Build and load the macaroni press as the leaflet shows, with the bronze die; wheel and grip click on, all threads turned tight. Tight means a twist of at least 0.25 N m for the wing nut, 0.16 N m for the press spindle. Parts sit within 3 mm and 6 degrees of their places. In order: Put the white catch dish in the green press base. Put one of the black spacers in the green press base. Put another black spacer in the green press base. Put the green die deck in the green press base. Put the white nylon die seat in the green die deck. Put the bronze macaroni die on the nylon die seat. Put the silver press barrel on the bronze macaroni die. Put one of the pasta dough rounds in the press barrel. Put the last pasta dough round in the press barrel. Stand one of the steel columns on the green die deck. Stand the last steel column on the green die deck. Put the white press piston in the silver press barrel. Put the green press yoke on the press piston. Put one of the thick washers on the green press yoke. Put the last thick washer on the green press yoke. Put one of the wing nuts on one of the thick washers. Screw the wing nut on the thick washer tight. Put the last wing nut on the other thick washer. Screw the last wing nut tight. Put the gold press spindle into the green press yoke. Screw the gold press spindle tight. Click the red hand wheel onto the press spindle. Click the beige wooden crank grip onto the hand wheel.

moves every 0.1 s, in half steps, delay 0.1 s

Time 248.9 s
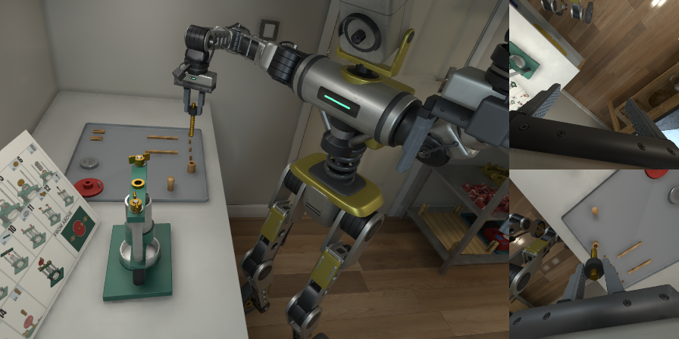C534 R474621485500600500401500516029e495581552 L568553326500600500569500428110e627523360

R483448386499450501500
R483450386499450501500
R481450388500448500500
R481450388500448500500
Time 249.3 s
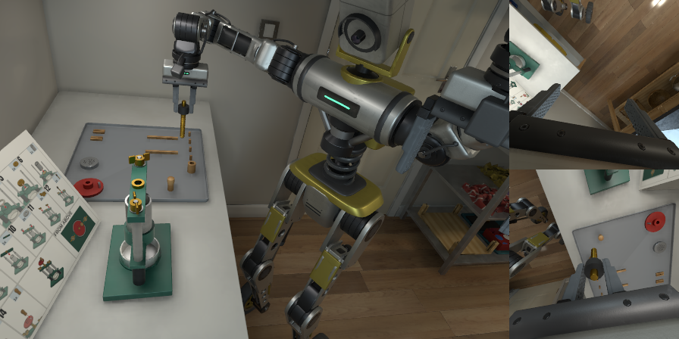C534 R470608458500600500403500474029e471567525 L568553326500600500569500428110e627523360

R483448386499450501500
R484448388499450501500e477456389
R483448389500450500500
R481448388500448500500
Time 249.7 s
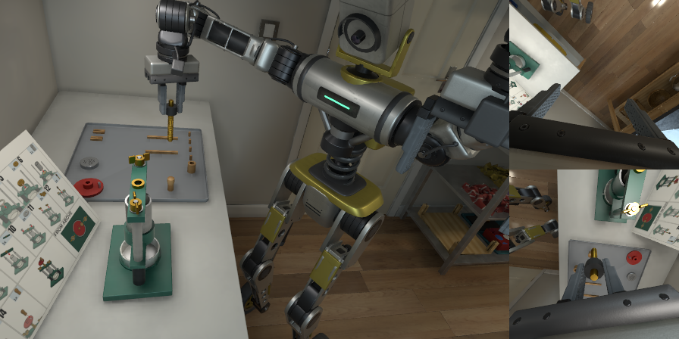C534 R467598437500600500417500444029e466561507 L568553326500600500569500428110e627524360

R483450386497448500500
R481450388499450501500e521458389
R481454391499450501500e532454389
R482474398499454501500
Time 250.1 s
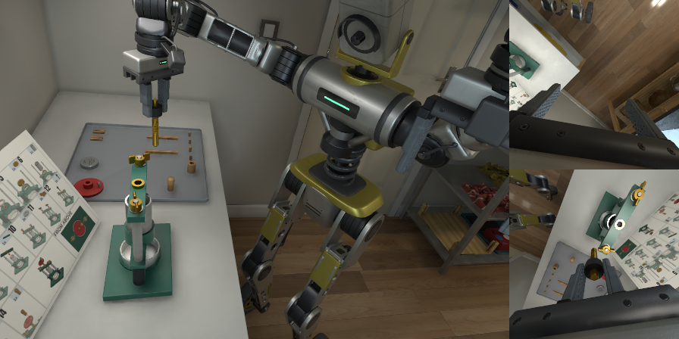C534 R463588413501600500444501417029e467553482 L568553326500600500569500428110e627524360

R485504412499460501500
R487536443499474501500
R492554474499488501500
R496554496
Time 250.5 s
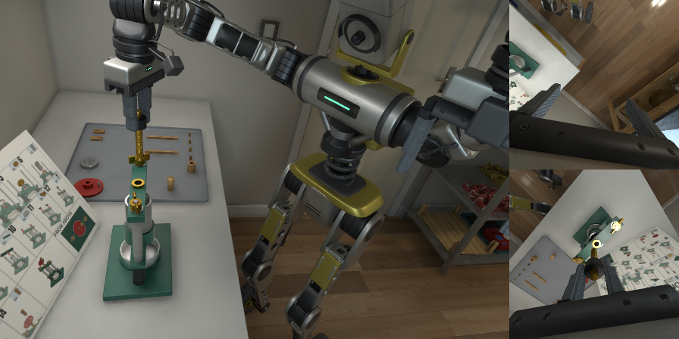C534 R460587394500600500469500405029e473551463 L568553326500600500569500428110e627524360

R499542501
R499524501
hold
hold
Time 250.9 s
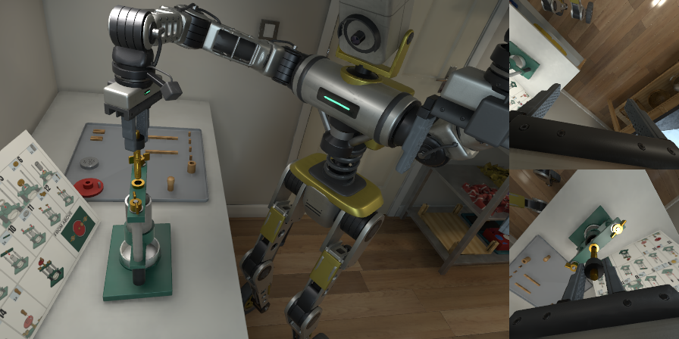C534 R460596394500600500471500404029e471555464 L568553326500600500569500428110e627524360

hold
R501506501
R501514501
R500518500
R500516500
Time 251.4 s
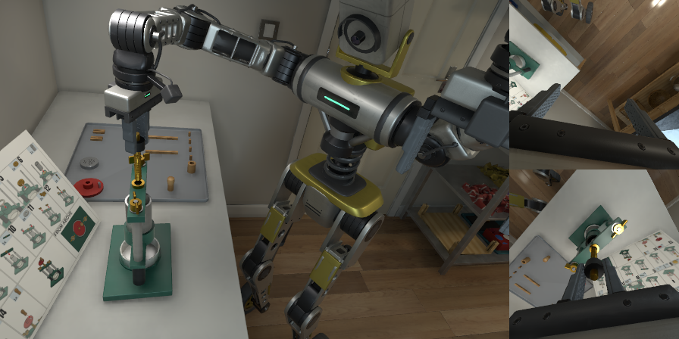C534 R460598394500600500470500404029e471556464 L568553326500600500569500428110e627524360

R500518500
R500522500
R500522500
R500518500500504500500
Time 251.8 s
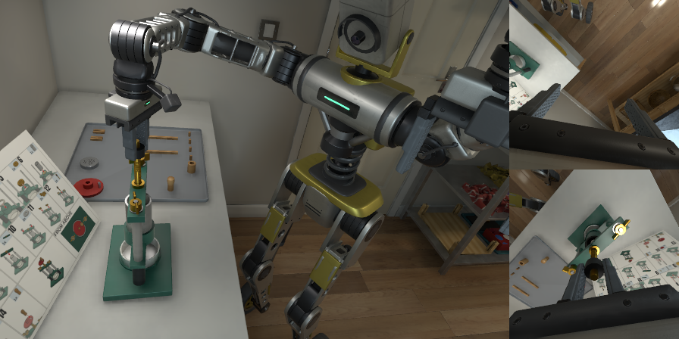C534 R460602394500600500470500404029e470558465 L568553326500600500569500428110e627524360

R500508500500528500500
R500502500500558500500
R499502501500584500500
R500502500500600500500
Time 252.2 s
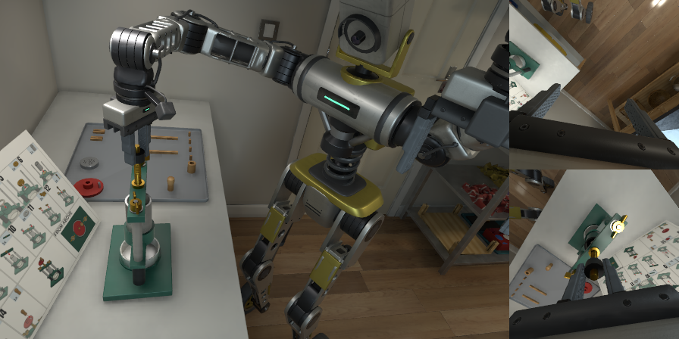C534 R460604394500600500451500413029e470559465 L568553326500600500569500428110e627524360

R499502501500608500500e503488503
R499502501500608500500
R499502501500608500500
R499502501500610500500
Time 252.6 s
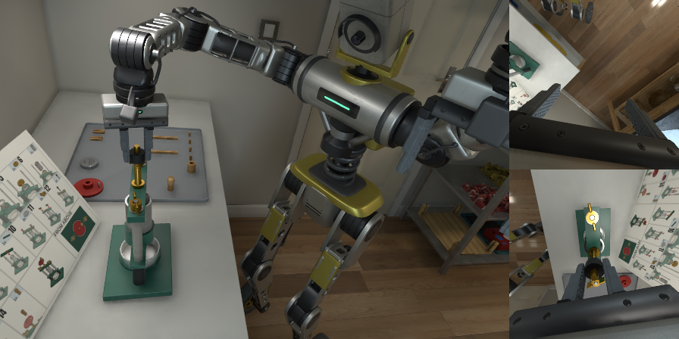C534 R460604394500600500405500470029e470557465 L569553326500600500569500428110e627524360

R500502503501610501500
R500502503501608501500
R499502501501608501500
R499502501501608501500
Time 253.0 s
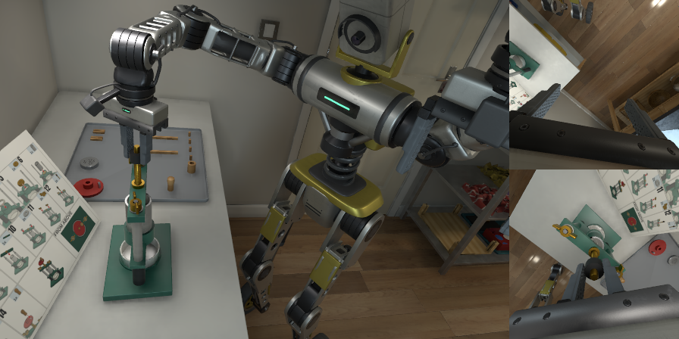C534 R460604394500600500412500547029e471556465 L568553326500600500569500428110e627524360

R500502503501608501500e506484500
R500502503501610501500
R500502503501610501500
R500502503501608501500
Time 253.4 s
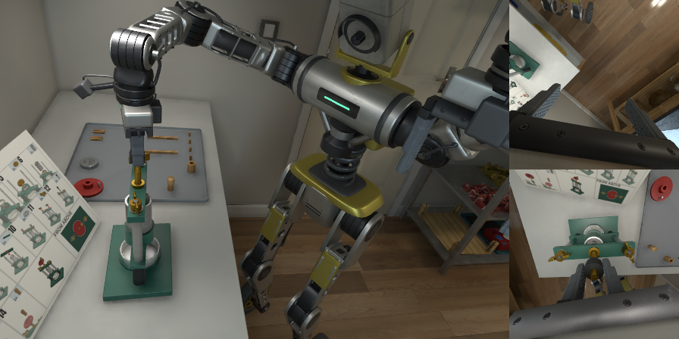C534 R460605394500600500472500596029e471553465 L568553326500600500569500428110e627524360

R500502503501608501500
R500502503501608501500
R500502503501608501500
R500502503500610500500
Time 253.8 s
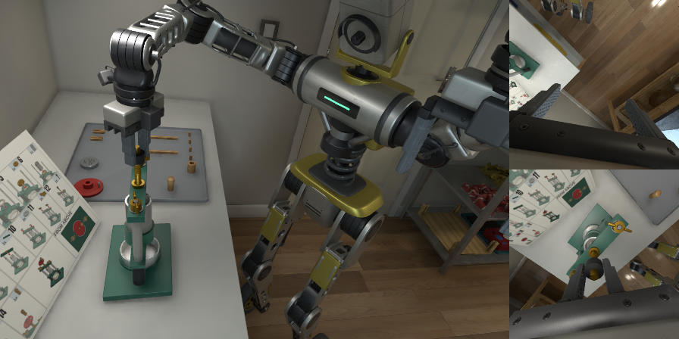C534 R460605394500600500549500587029e472552465 L568553326500600500569500428110e627524360

R500502503500610500500
R500502503500602500500e507482499
R500502503500564500500
hold
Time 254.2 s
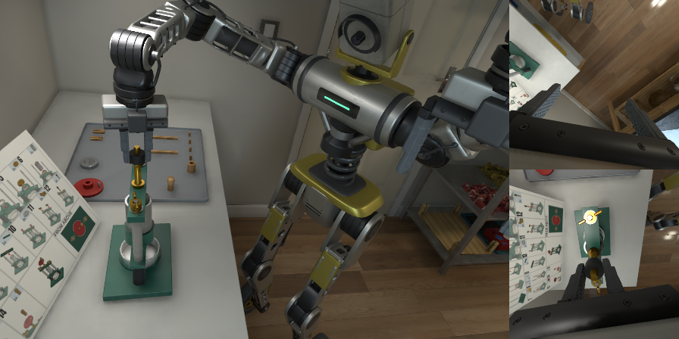C534 R460605394500600500598500521029e473548465 L568553326500600500569500428110e627524360

hold
R500502503501500499500
hold
hold
R500502503500498500510
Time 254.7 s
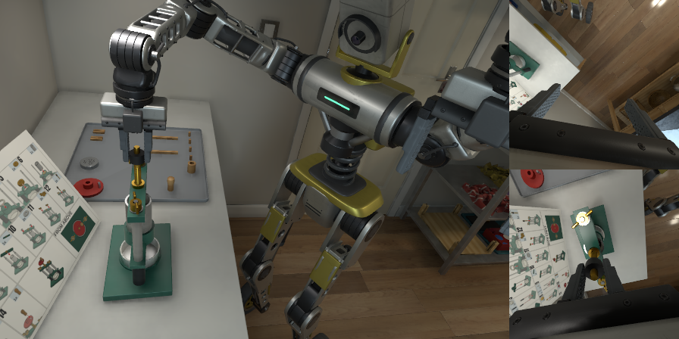C534 R460605394500600500599500516029e473548465 L568553326500600500569500428110e627524360

R500502503500498500509
R500502500
R501500499501500499500
R501500499501492499500
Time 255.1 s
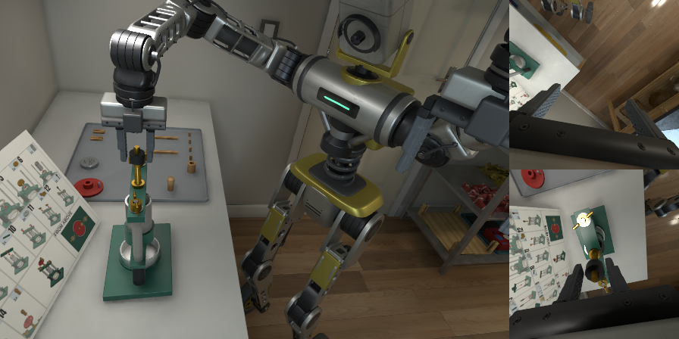C534 R460605394500600500599500517038e473548465 L568553326500600500569500428110e627524360

R501498499500454500500
R499498499499414501500
R500500500499394501500
R500500500500388500500
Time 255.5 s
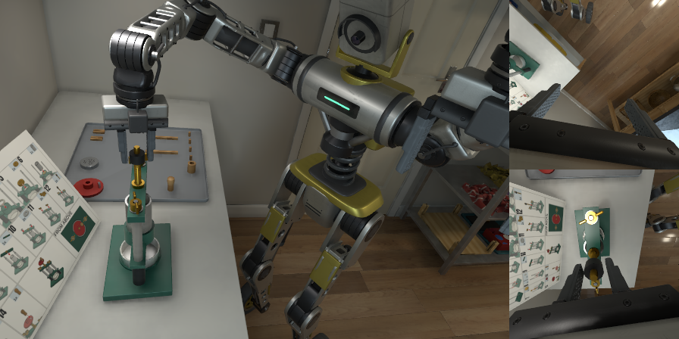C534 R460605394500600500588500547038e473549465 L568553326500600500569500428110e627524360

R500500500500388500500
R500500500500388500500
R499500501500388500500
R500500500500388500500
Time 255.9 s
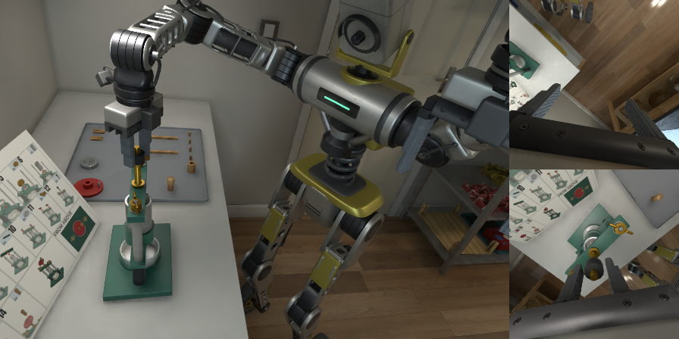C534 R460605394500600500526500597038e472552465 L568553326500600500569500428110e627524360

R500500500500390500500
R500500500500390500500
R500500500500388500500
R500500500500388500500e500502497
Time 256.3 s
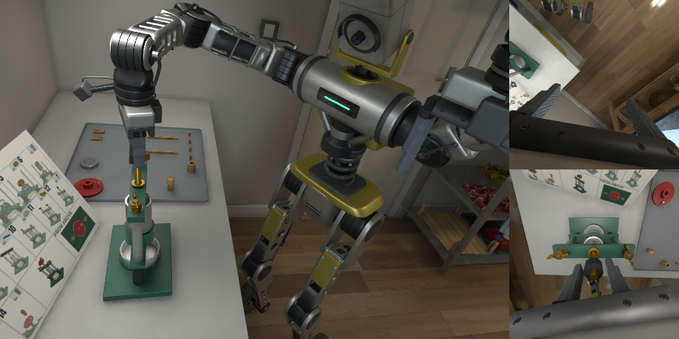C534 R460605394500600500448500585038e471555465 L568553326500600500569500428110e627524360

R500500500500388500500
R500500500500388500500
R500500500500388500500
R500502500500390500500
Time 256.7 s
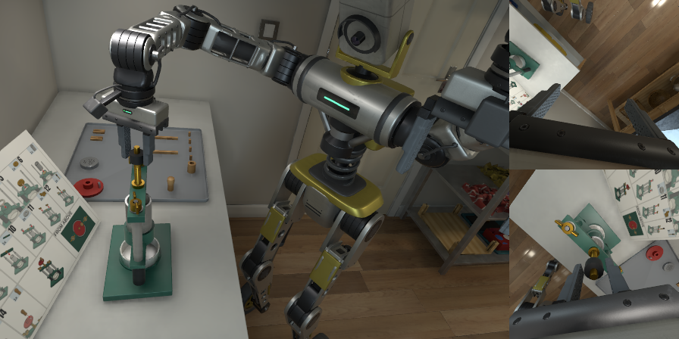C534 R460605394500600500402500520038e470556465 L568553326500600500569500428110e627524360

R500500500500390500500
R500500500500388500500
R500500500500388500500
R500500500501388499500
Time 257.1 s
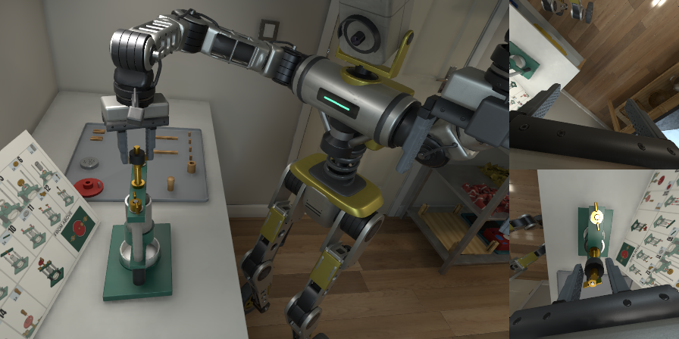C534 R460605394500600500419500442038e470558465 L568553326500600500569500428110e627524360

R500500500501388499500e500502497
R500500500500388500500
R500500500500388500500
R500500500500390500500
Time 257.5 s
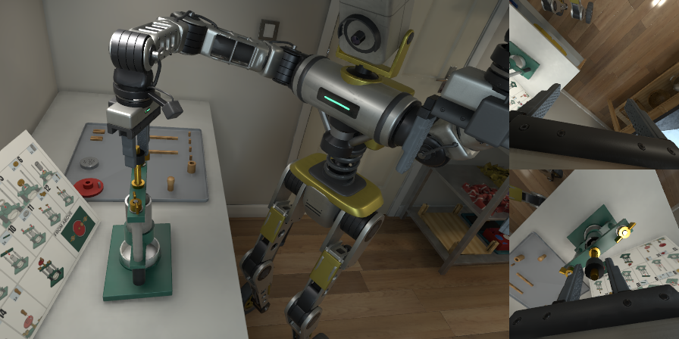C534 R460605394500600500487500401038e470559465 L568553326500600500569500428110e627524360

R500500500500390500500
R500500500500388500500
R500500500500388500500
R500500500500396500462
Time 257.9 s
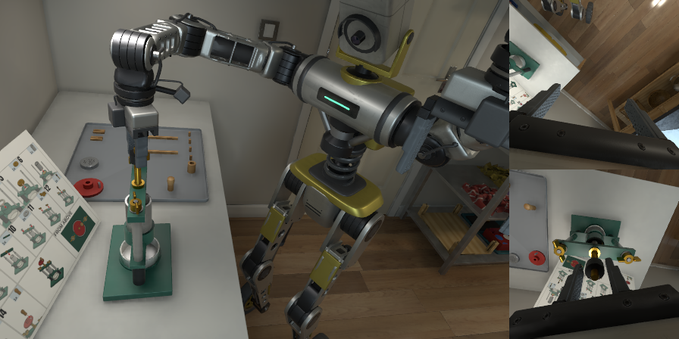C534 R460605394499600500563500423038e469561465 L568553326500600500569500428110e627524360

R500500500500434500500
hold
R500502500500496500500
R500502500500506500500
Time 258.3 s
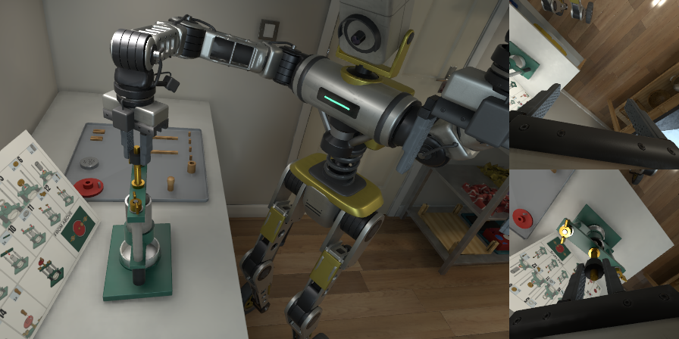C534 R460605394500600499593500462029e469562465 L568553326500600500569500428110e627524360

R500502500500546500500e501490499
R500502500500588500500
R499502501500608500500
R499502501500612500500
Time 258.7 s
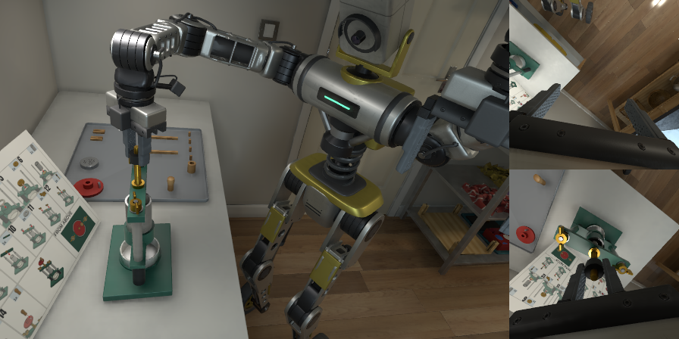C534 R460605394499600500576500435029e469561465 L568553326500600500569500428110e627524360

R499502501500612500500
R499502501500612500500
R499502501500612500500
R499502501500612500500
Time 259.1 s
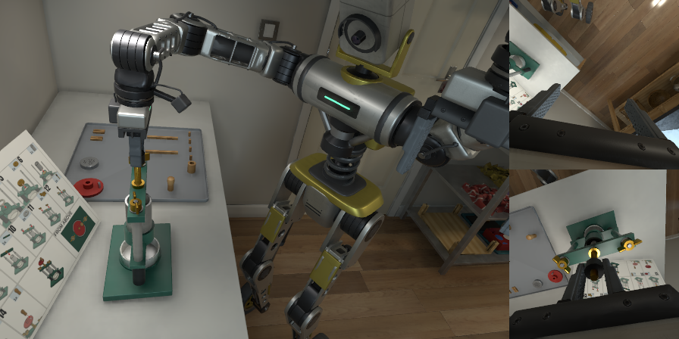C534 R460605394500600500505500400029e469560465 L569553326500600500569500428110e627524360

R499502501500614500500e503488500
R499502501500614500500
R499502501500612500500
R499502501500612500500
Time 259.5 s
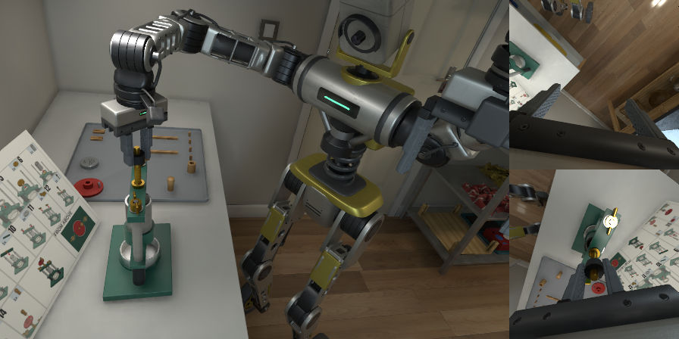C534 R460605394500600500430500429029e470558465 L569553326500600500569500428110e627524360

R499502501500612500500
R499502501500612500500
R500502503500612500500
R500502503500614500500
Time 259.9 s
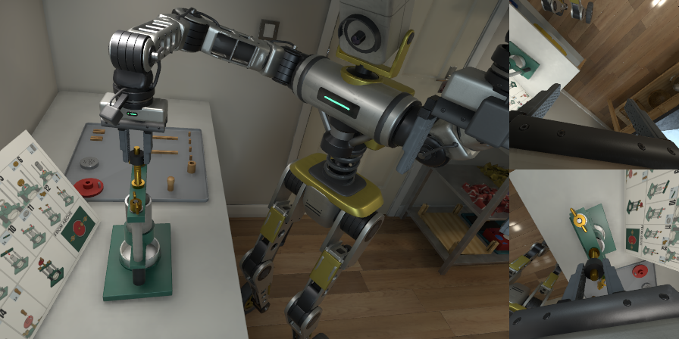C534 R460605394500600500400500503029e470557465 L569553326500600500569500428110e627524360

R500502503501614501500e504486502
R500502503501612501500
R500502503501612501500
R500502503501612501500
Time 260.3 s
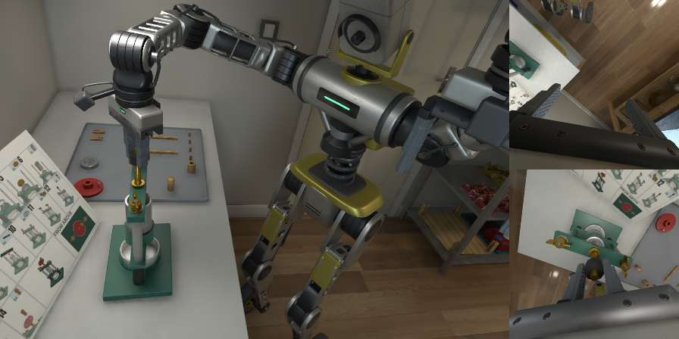C534 R460605394500600500434500575029e471555465 L568553326500600500569500428110e627524360

R500502503501612501500
R501502501501612501500
R501502501501612501500
R501502501501612501500e507484499
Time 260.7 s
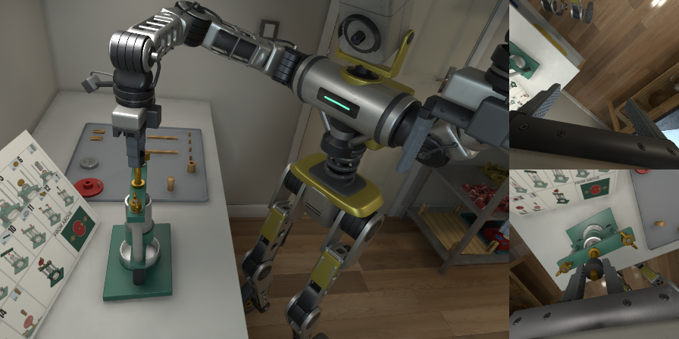C534 R460605394500600499511500599029e471554465 L568553326500600500569500428110e627524360

R500502500501612501500
R500502500501612501500
R500502500501612501500
R500502500501606501500
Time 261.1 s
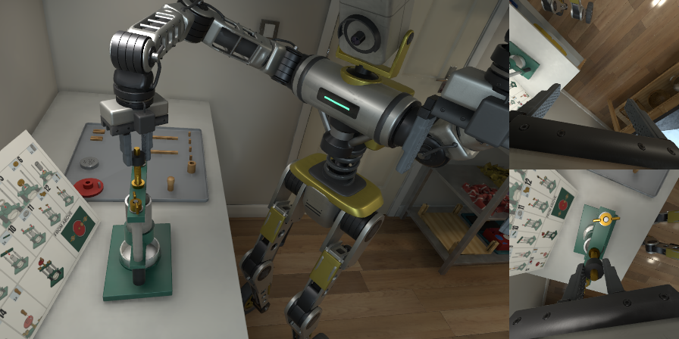C534 R460606394500600499580500560029e472551465 L568553326500600500569500428110e627524360

R500502500501568501500
hold
hold
hold
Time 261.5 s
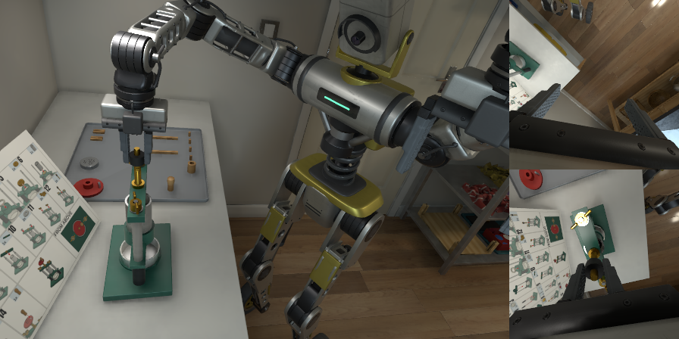C534 R460606394500600499599500514029e473549465 L568553326500600500569500428110e627524360

R500502500500500500510
R500502500500500500509
hold
hold
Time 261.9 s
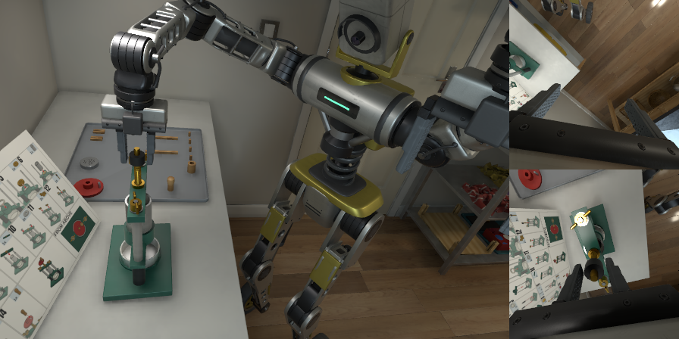C534 R460606394500600499599500514038e473550465 L568553326500600500569500428110e627524360

R499500501501474501500
R499500499501432501500
R499500499501400499500
R500500500501390499500
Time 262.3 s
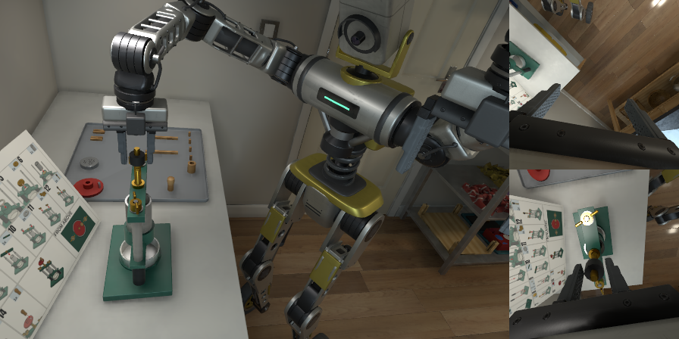C534 R460606394499600500593501535038e473550465 L568553326500600500569500428110e627524360

R500500500500388500500
R500498500500388500500
R500500500501388499500e499506499
R500500500500388500500
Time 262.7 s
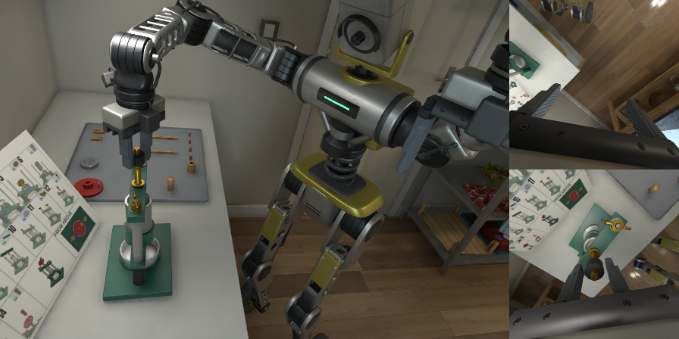C534 R460606394500600500538500592038e472553465 L568553326500600500569500428110e627524360

R500500500500388500500
R499500501500388500500
R499500501501388499500
R500500500500388497500
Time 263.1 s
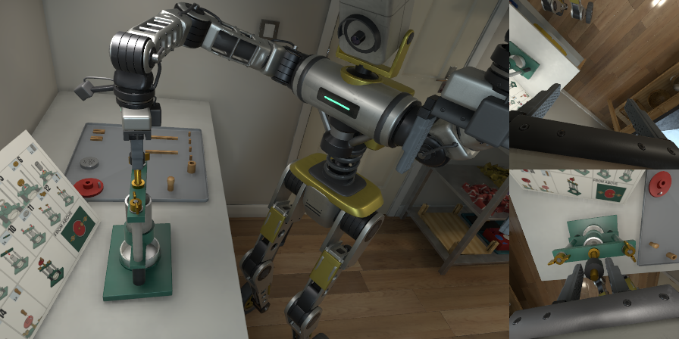C534 R460606394500600500458500591038e471555465 L568553326500600500569500428110e627524360

R501500499499388499500
R500500500500388500500
R500500500500388500500e500502500
R500500500500388500500
